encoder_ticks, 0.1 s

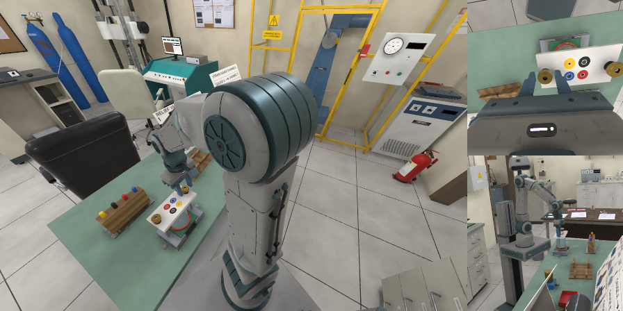R joints 98 2 106 127 -2 53 166, 396 40 1038, 0 -1 -100, -39 92 0, 40. Torso joints 509. Base. Camera -8 101 1528, 61 -44 -66, -59 -81 0
3161,2066,3250,3494,2023,2657,3940,40,509,0,0,2048

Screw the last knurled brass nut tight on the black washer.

3119,2088,3221,3491,1996,2663,3729,40,509,0,0,2048
